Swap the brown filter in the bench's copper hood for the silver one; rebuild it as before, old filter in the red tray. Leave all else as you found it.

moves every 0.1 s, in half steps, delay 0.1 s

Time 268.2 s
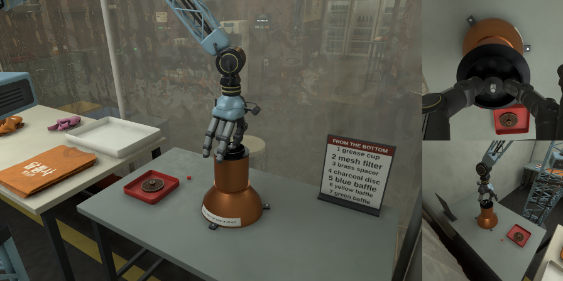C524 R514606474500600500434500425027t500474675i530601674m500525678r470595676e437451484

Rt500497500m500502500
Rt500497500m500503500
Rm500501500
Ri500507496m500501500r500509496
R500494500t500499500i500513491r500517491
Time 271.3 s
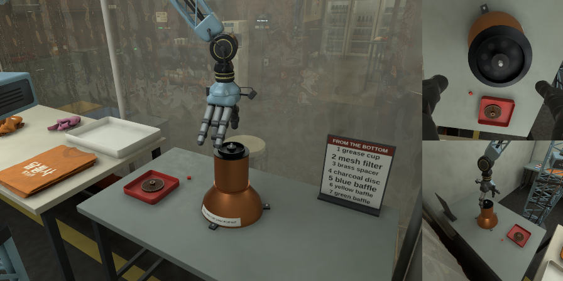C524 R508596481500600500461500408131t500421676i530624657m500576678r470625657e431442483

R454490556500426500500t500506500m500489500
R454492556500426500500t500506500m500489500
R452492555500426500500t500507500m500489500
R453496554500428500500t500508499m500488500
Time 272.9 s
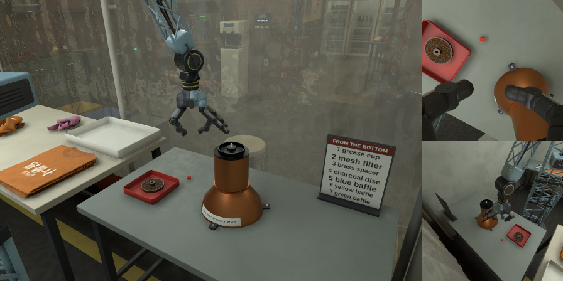C524 R479613515500600499599500510040t500462662i530624657m500526660r470625657e432442483

R484566518500426500500t500507498
R484568518500428500500t500506500
R483568520501428498500t500497502m500497499
R485568517501428498500t500503498i500496503m500490496r500497503
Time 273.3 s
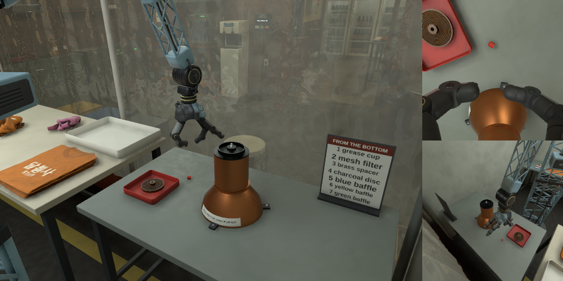C524 R476627519500600499581501558031t500471658i530624657m500525660r470625657e439452483

R485566517500426500500t500502500i500501500m500500501r500499500
R484568518500426500500t500505498i500500501m500498499r500499500
R484568518502426501500t500503501i500502499m500505502r500502498
R485566517503432499500
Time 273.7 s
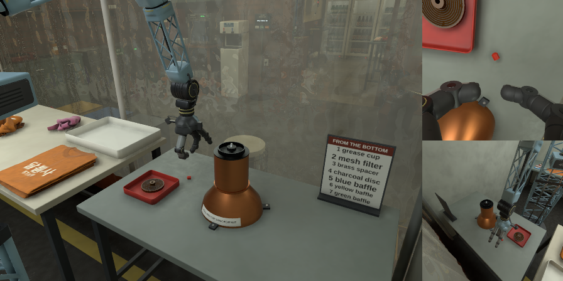C524 R473641523500600499541501591025t500472657i530625657m500521659r470623658e444464485

R486556515501442498500
R488548512500454500500
R495538509500472500500
R500530500500488500500
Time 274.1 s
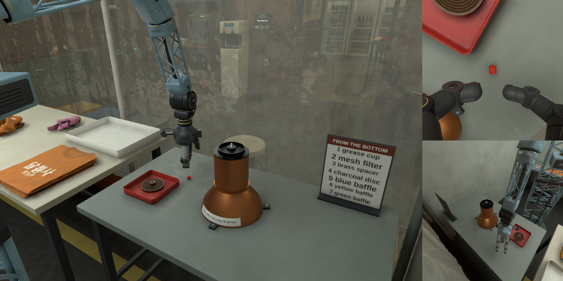C524 R471652526500600499504501600027t500474658i530624657m500524660r470625657e447475486

R500516500
hold
hold
hold
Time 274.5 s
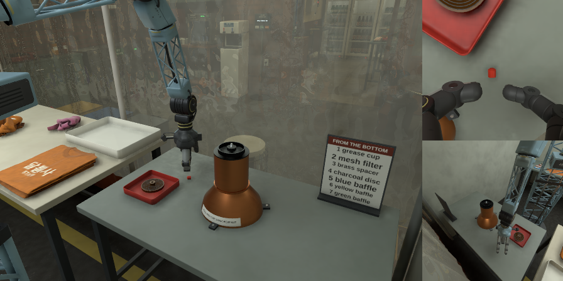C524 R471655526500600499501501600027t500474658i530624657m500524660r470625657e448479486

R498510499501498498500
R498524499501496498500
R498544499500492500500
R501558498500492500500
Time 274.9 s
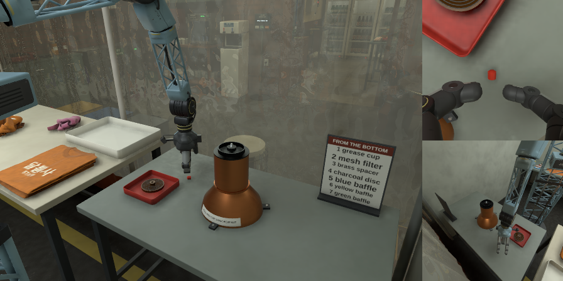C524 R471658526501600500500500600027t500474658i530624657m500524660r470625657e448481487

R500558500
R498546499
R500530500
R499520497
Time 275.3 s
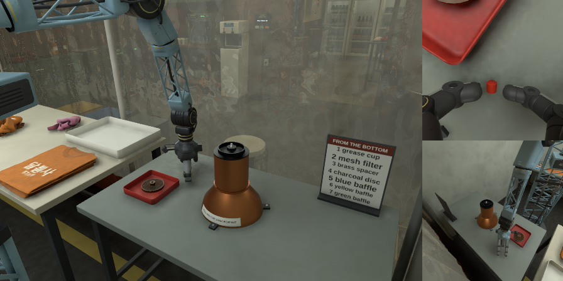C524 R470668526500600499496501600027t500474658i530624657m500524660r470625657e449491488

R500510500
hold
hold
Rt500502500m500498500
Rt500506500m500495500
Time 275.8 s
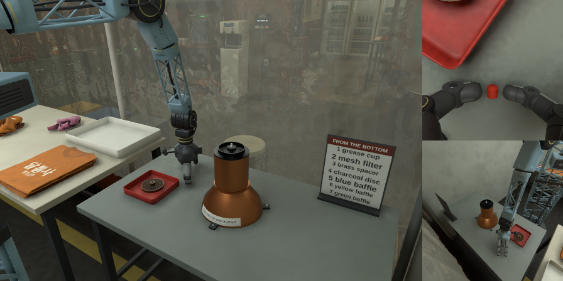C524 R471670525500600500496500600027t500474658i530624657m500524660r470625657e449493488

hold
Rm500495500
Rt500503500m500495500
Rt500503500m500495500
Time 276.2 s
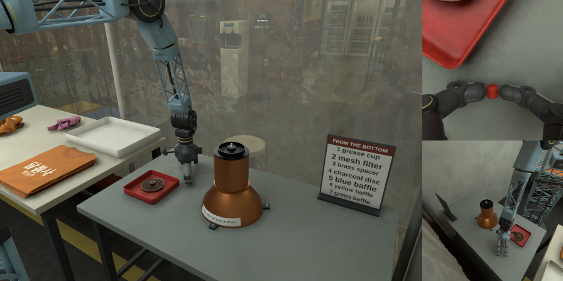C524 R471670525500600500496500600016t500479658i530624657m500519660r470625657e449493488

Rt500503500m500495500
Rt500504499m500499500
Rt500500499m500498499r500499501
R500500500t500502498i500497503m500494497r500493506
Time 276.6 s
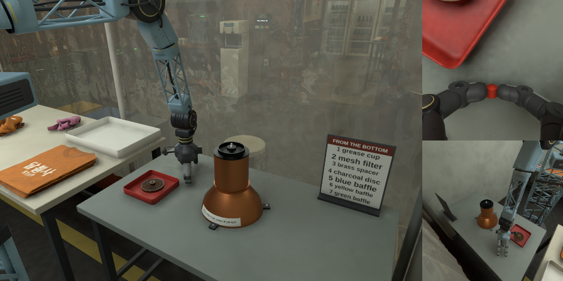C524 R471670525500600500496500600011t500481658i530624657m500516661r470625657e449493488

Rt500503497i500492507m500491495
Ri500491508r500493506
Rt500505497i500491507m500492496r500492506
Ri500491507r500492506
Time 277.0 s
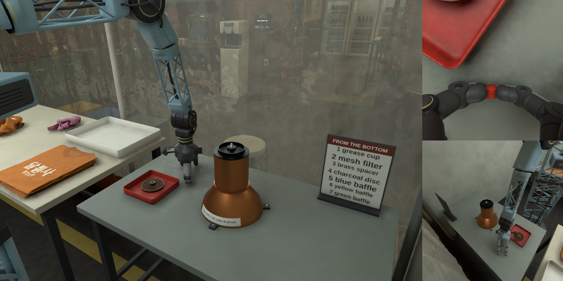C524 R471670526500600500496500600009t500481657i530618663m500514659r470618663e449493488

Rt500505498r500492506
Rt500504499i500492506m500494498r500492505
R499500497t500503499i500496502m500496499r500492505
R499494497i500499500r500496503
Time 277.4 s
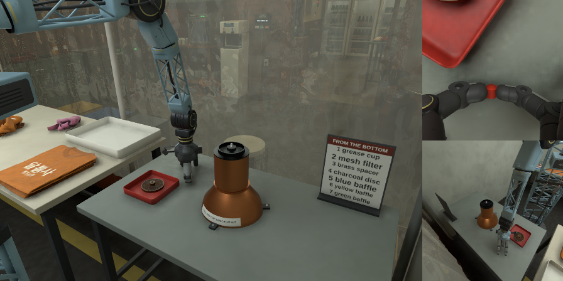C524 R471669526501600501496499600009t500481658i530613667m500514660r470612667e449493488

R499490497497500501500i500502498r500496502
R499486497
R500482500i500507495r500501499
R500478500m500495497r500502499
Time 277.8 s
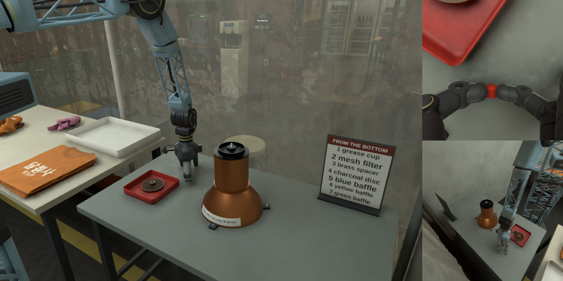C524 R471667525500600500496500600010t500481658i530609670m500514660r470607670e449491487

R500470500
R500454500
R502432501499500502500
R503414499
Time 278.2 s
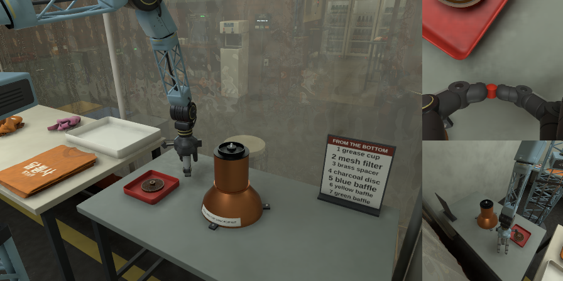C524 R471660526500600500496500600010t500481658i530613666m500514660r470609669e448485487

R507414492500504507500
R510430487499510513500
R518446478498514522500
R526452473501518529500
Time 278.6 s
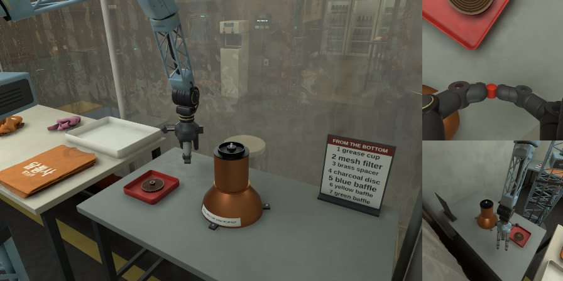C524 R472645524495600500501500600010t500481658i530614666m500514660r470609669e451472480

R531450468504522533500
R532448466504524535500
R531448468506524536500e569520378
R531450468508524537500
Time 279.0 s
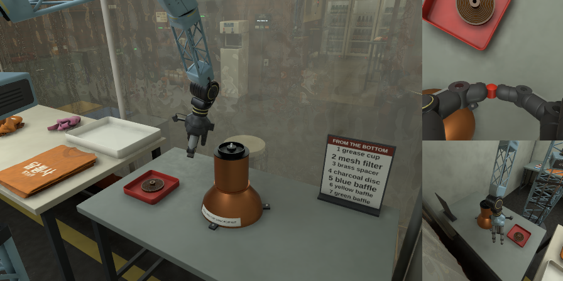C524 R477634518474597504515500599010t500481658i530614666m500514660r470609669e464471460

R532450463509526536500
R532452463509526536500
R531452465511524535500
R533452464514524534500
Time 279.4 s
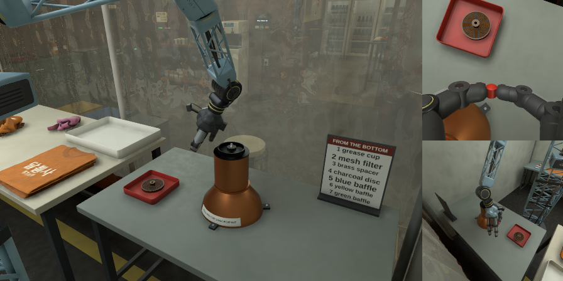C524 R482624511454588515531500595010t500481658i530614666m500514660r470609669e474475439

R532452463514524534500
R530450462515524533500
R529452464517524534500
R532454463518526532500
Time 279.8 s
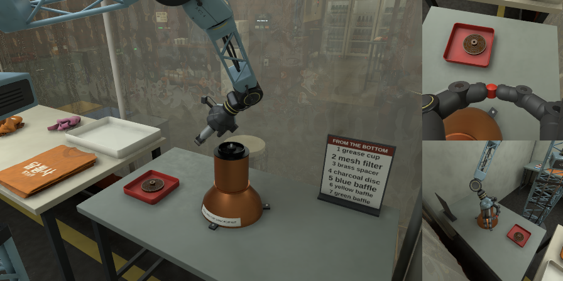C524 R488614505441574531546500589010t500481658i530614666m500514660r470609669e480480421

R533456461521524531500
R534458460522524530500
R533466457522524530500
R537470455522524530500
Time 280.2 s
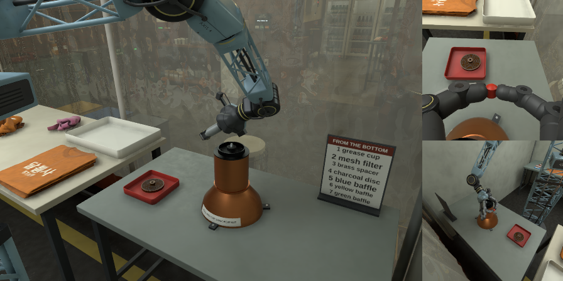C524 R494604498434556550560499580010t500481658i530614666m500514660r470609669e482486402

R537476450523524528500
R537482450526524527500
R539486447527526526500
R539492447528526524500
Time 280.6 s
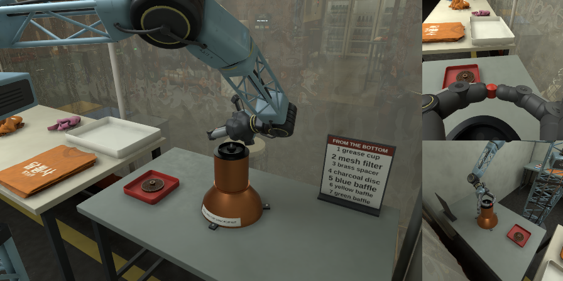C524 R502599489435535568572500569010t500481658i530614666m500514660r470609669e482496386

R542492446529524522500
R538496448527522521500
R533500457525520517500
R524510465518516513500
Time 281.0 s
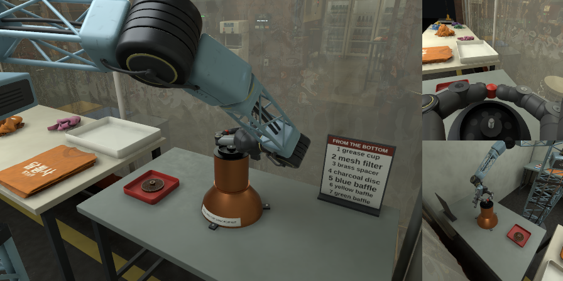C524 R510597479444513582582500557010t500481658i530614666m500514660r470609669e479510371

R515518479514510508500
R508526491507506504500
R502524497t500502500
hold
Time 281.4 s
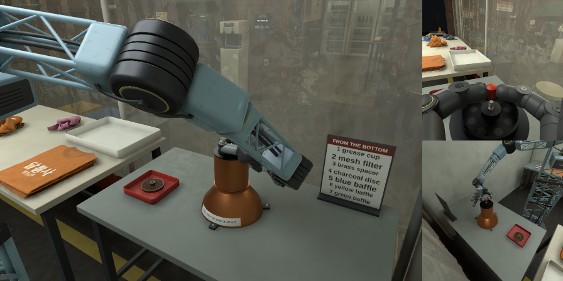C524 R513600475449503586586500551010t500481658i530614666m500514660r470609669e477520367

R498502499
R499500502
Rt500504498m500494497r500499500
Ri500500499m500493497r500497501
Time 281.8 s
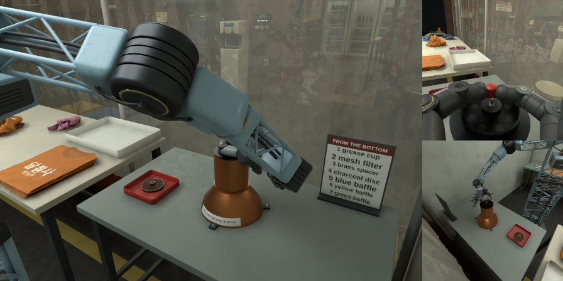C524 R513601475449503586586500551010t500481659i530614666m500514660r470609669e477522367

R500504500t500505498i500499501m500492496r500496502
R502508501i500498501m500492496r500494504
R502510501t500506498i500499500m500492496r500494504
R500510500r500493504
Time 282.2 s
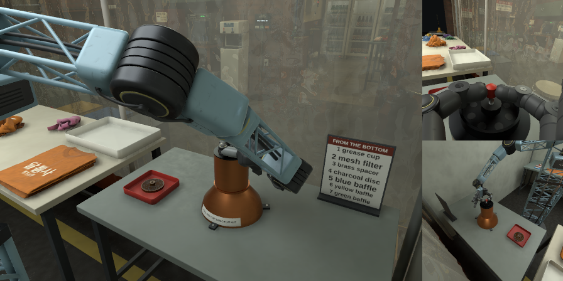C524 R514602475449503586586500551009t500481658i530609670m500513659r470604672e477522367

R500512500
R500512500t500505497i500504498
R500512500r500497501
R499510502
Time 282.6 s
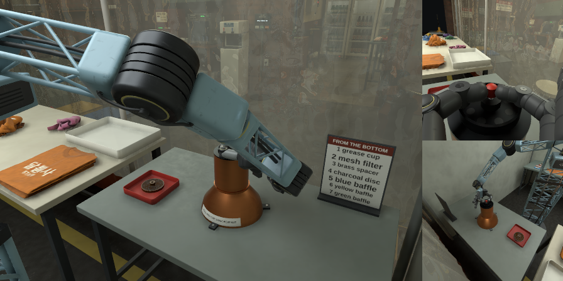C524 R514605475449503586586500551009t500481659i530606672m500513660r470598675e477524368

hold
R500500500t500505497i500498501m500491495
hold
Rt500505498i500497502r500499501
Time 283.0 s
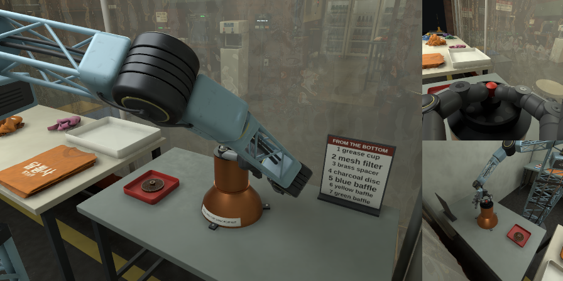C524 R514605475449504586586500551007t500482658i530607670m500513659r470596676e477525368

Ri500496502
hold
hold
Rt500504498i500498501m500493496
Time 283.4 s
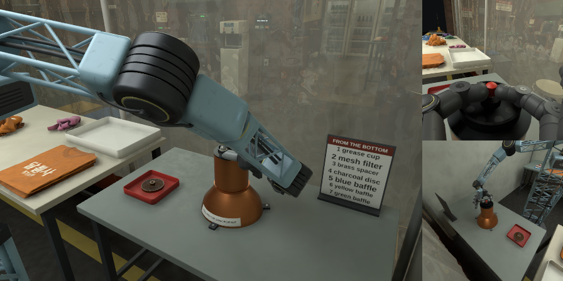C524 R514605475449504586586500551007t500482658i530603673m500513659r470595676e477525368

R497500501t500502500i500501500m500497499
Rt500499500m500501500
hold
Rt500499500m500501500
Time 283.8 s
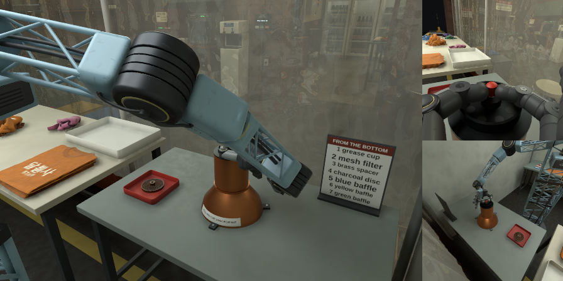C524 R514605475449504586586500551009t500482658i530604673m500514660r470595676e477525368

Rt500498500m500501500
Rt500496500m500503500
Rt500492500i500506496m500508500r500509496
Rt500491500i500509494m500509500r500517491
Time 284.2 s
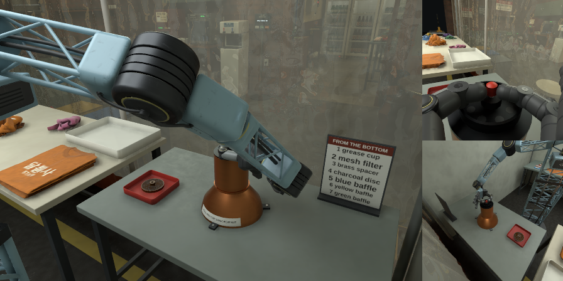C524 R513605475449503586586500551013t500479658i530604673m500516660r470595676e477525368

Rt500492500i500510493m500506500r500521487
Rt500497500i500510492r500516488
Rt500501500i500510492r500512490
R500498500t500503500i500510491r500509492
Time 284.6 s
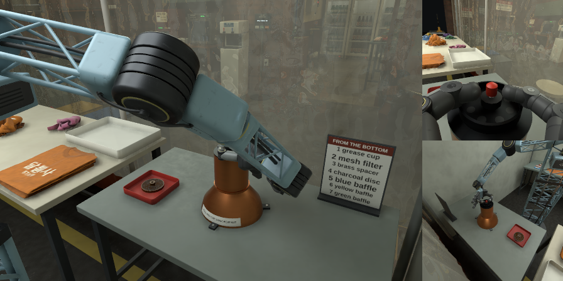C524 R513605475449503586586500551028t500472658i530615665m500523660r470616664e477525368

R500494500497500498500i500508494
R500486500491500495500r500504497
R500474500480500488500
R500464500469500481500
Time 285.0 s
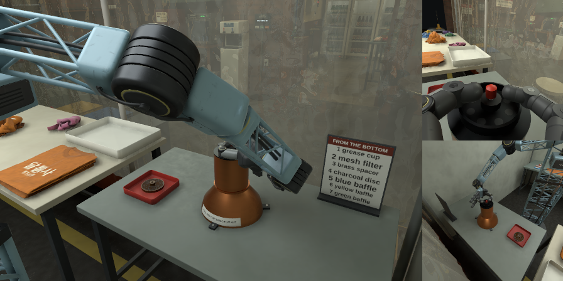C524 R514604475449508586586500551025t500474658i530625657m500523660r470625657e477522368

R500466500461500476500
R498474499456500476500
R497484501453498474500
R499488502451498473500
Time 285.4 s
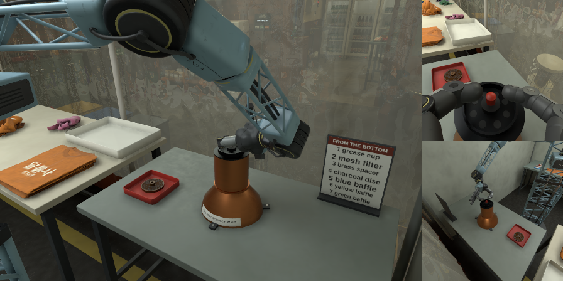C524 R514599475453538580586500550025t500475658i530624657m500523660r470625657e479497368

R499492502452498471500
R499492502452500471500
R497492501450500470500
R496492502450500470500
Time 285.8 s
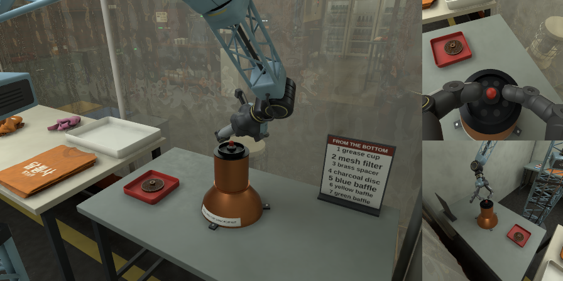C524 R514598474463569562586500551025t500475658i530624657m500523660r470625657e477470379

R497492505450498470500e465386619
R498494503449498472500e460404619
R498494503451500473500e458418619
R495496504453500474500e456432623
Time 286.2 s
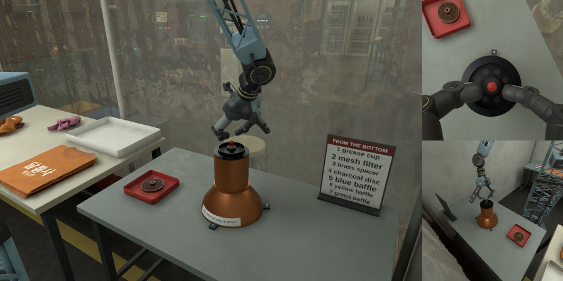C524 R514598474479591535586500551025t500475658i530624657m500523660r470625657e470448401

R495496504455498475500e456446623
R497498505458498477500e457460617
R498500503468500480500
R498500503478500486500e470484576
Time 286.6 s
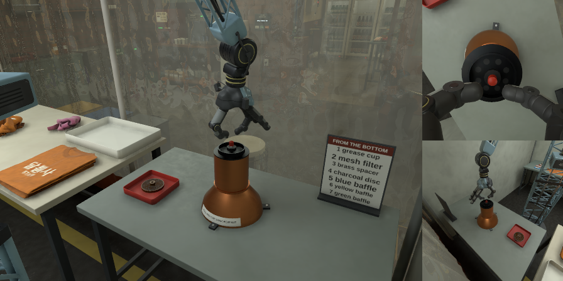C524 R514597474495600508586500551025t500475658i530624657m500523660r470625657e462437422

R497500501487500494500
hold
hold
R500502500498500499500
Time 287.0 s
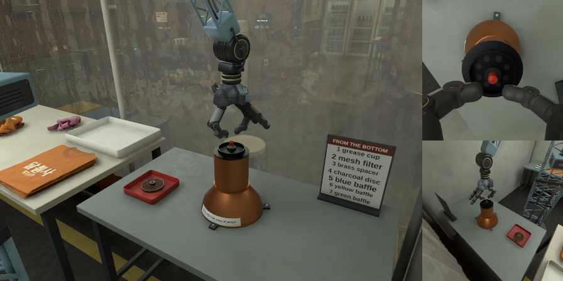C524 R514597474499600501586500551025t500475658i530624657m500523660r470625657e458435432

hold
hold
R500506500
R500514500
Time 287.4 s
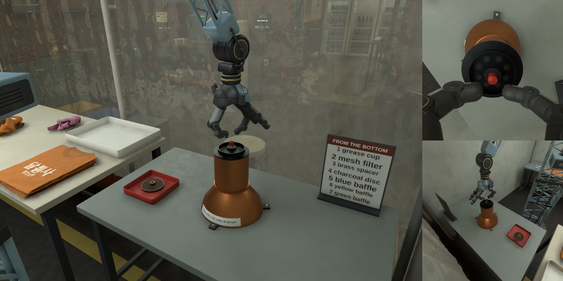C524 R514597474500600500586500551025t500475658i530624657m500523660r470625657e458435433

R500520500
R502522501
R502522501
R499520502
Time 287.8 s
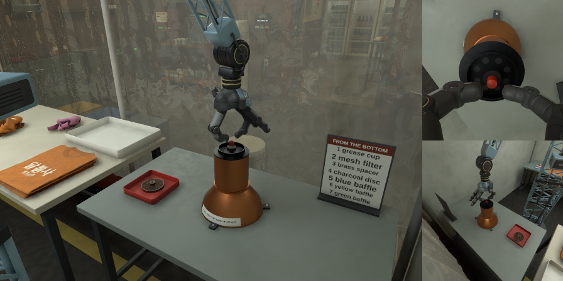C524 R514601474499600500586500551025t500475658i530624657m500523660r470625657e459437434

hold
hold
hold
R500500500t500503500m500497500
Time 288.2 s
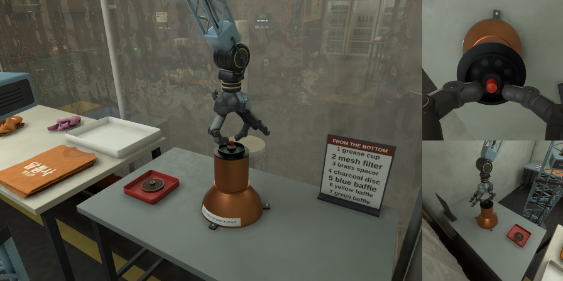C524 R514603474499600500586500551025t500475658i530624657m500523660r470625657e460439435

Rt500504500m500495500
Rt500504500
Rt500504500m500495500
Rt500503500m500495500
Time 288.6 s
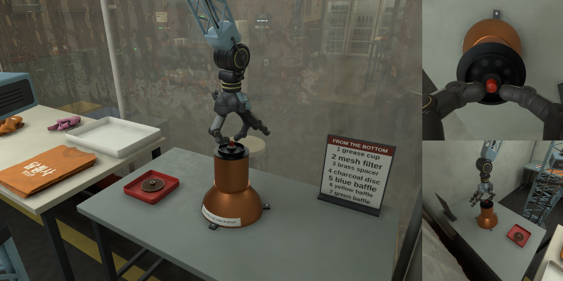C524 R514603474499600500586500551017t500478658i530624657m500518660r470625657e460439435

Rt500503500m500495500
Rt500504500m500495500
Rt500504500m500495500
Rt500504500m500495501
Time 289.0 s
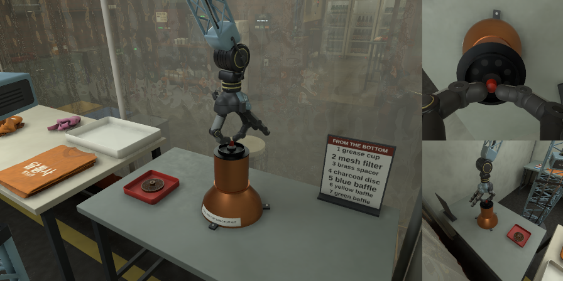C524 R514603474499600500586500551009t500481658i530624657m500513660r470625657e460439435

Rt500500499m500498499
Rt500502498i500497502m500494496r500497503
Rt500505496i500493506m500490493r500493506
Rt500506496i500493506r500493506
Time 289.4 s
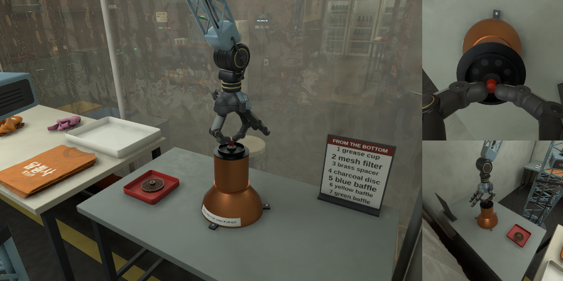C524 R514603474500600500586500551008t500481658i530622659m500513660r470624658e460439435

Rt500508496i500492506m500489494r500492506
Ri500492506r500492506
Ri500492506r500492506
Ri500492505r500492505
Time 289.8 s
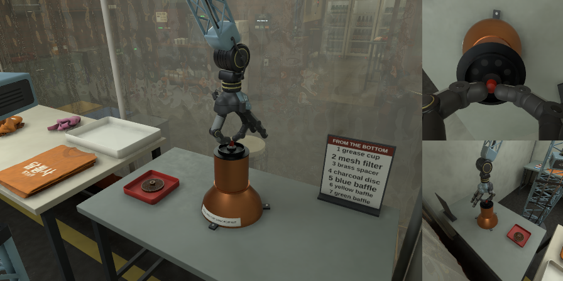C524 R514603474499600500586500551008t500481659i530613666m500513660r470614666e460439435

R498500499t500510495i500492505m500486492r500492505
R498504499t500516490i500495503m500476484r500495503
R498508499t500522485i500494503m500468475r500494503
R500512500i500495503m500467475r500494503
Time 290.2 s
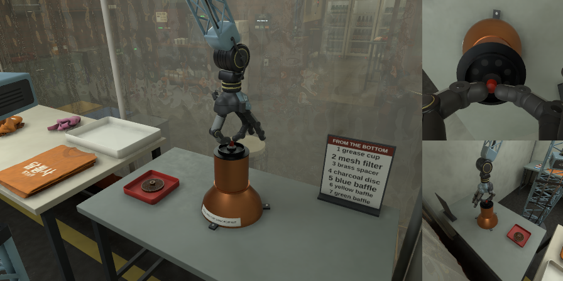C524 R514603474500600500586500551008t500482659i530605671m500513660r470606671e460439435

R500516500t500523485i500494503r500494503
R500520500i500495503r500494503
R500524500r500494503
R500528500
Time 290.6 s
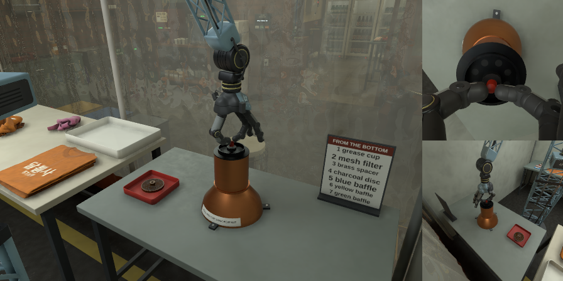C524 R514604474500600500586500551008t500482659i530599675m500513660r470598675e461440435

R500532500
R500534500
R500536500
R502500501
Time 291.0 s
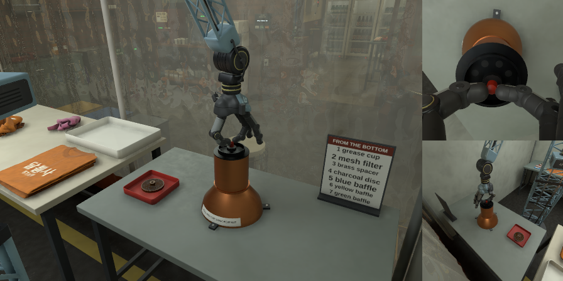C524 R514605474500600500586500551008t500482657i530597676m500514659r470595676e461441435

Rt500520489m500469480
Rt500519489i500501499m500471481r500501499
hold
Rt500520488m500471480r500503499
